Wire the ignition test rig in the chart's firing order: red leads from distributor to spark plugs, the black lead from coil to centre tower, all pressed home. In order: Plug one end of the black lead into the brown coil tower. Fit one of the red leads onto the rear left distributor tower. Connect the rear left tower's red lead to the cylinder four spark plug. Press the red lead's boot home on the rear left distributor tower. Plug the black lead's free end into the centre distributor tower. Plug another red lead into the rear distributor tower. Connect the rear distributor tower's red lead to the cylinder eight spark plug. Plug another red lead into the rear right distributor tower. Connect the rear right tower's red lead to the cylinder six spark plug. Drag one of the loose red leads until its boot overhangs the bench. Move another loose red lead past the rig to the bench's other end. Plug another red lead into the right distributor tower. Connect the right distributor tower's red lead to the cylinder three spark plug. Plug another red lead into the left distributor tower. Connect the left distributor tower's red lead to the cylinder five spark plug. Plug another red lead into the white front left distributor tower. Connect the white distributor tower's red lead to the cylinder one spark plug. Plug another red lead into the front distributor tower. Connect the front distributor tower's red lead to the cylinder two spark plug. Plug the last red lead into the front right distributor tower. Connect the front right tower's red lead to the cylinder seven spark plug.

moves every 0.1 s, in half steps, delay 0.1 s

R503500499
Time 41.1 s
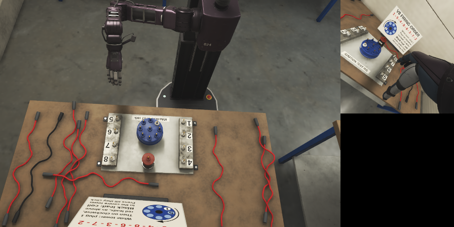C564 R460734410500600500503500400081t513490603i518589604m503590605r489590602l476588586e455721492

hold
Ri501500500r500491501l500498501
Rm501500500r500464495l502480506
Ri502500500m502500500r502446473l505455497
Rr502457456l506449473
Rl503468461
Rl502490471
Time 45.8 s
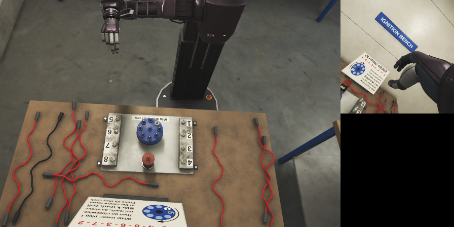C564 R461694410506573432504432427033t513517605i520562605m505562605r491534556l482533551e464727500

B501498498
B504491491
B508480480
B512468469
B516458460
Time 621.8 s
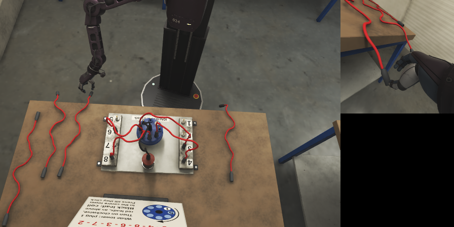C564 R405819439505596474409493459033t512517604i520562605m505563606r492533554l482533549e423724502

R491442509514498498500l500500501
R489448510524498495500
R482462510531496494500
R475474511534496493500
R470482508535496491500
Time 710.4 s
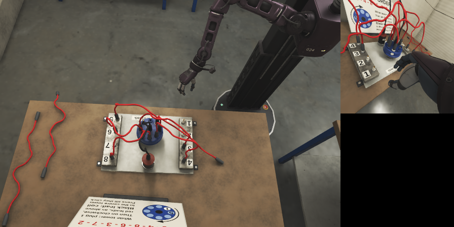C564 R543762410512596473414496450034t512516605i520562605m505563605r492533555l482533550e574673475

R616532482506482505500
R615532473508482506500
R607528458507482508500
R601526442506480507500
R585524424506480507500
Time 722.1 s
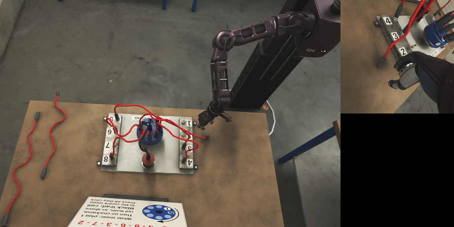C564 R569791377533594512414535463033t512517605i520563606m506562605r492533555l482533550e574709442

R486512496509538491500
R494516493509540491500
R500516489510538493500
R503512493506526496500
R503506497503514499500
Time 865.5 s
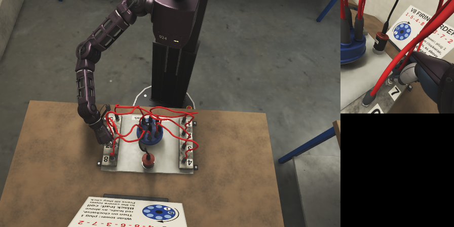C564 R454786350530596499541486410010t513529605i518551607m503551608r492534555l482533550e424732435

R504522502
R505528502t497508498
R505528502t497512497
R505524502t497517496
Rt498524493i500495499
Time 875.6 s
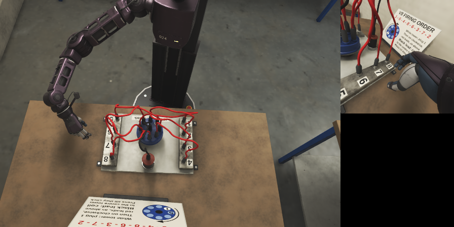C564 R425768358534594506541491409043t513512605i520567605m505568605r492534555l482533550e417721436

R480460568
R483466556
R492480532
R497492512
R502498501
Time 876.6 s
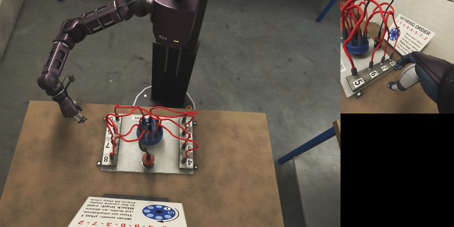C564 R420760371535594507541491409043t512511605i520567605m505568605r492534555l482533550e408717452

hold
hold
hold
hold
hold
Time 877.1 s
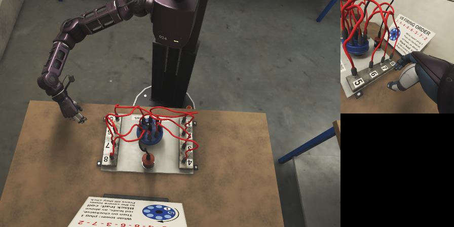C564 R420760371535594507541491409043t512511605i520567605m505568605r492534555l482533550e408717452

done
